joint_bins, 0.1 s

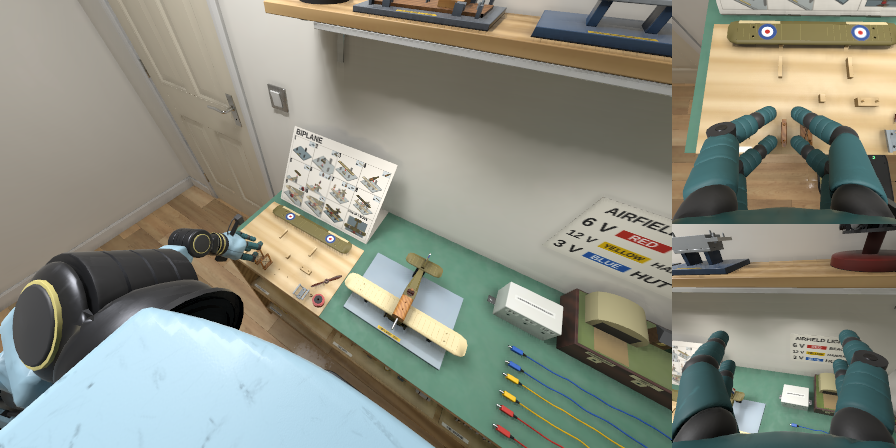R joints 17 55 32 144 -115 85 -62, 443 -305 589, 94 18 -29, 17 -98 -5, 112, tips 19 -66 131, 19 66 131, -19 66 131, -19 -66 131. L joints -51 28 35 113 59 -46 66, 308 481 96, 57 -1 -82, -2 -100 0, 14, tips 19 15 131, 19 -16 131, -19 -15 131, -19 15 131. Torso joints 855. Base. Head 33 52. Camera 114 41 728, 52 34 -79, 54 -84 0

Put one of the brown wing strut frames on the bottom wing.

128 128 128 128 128 128 128 255 128 128 128 128 128 128 128 128 128 128 128 128 129 128 126 126 128 129 127 34 128 128 128 128 128 128 128 128 128 128 128 128 128 128 128 128 128 128
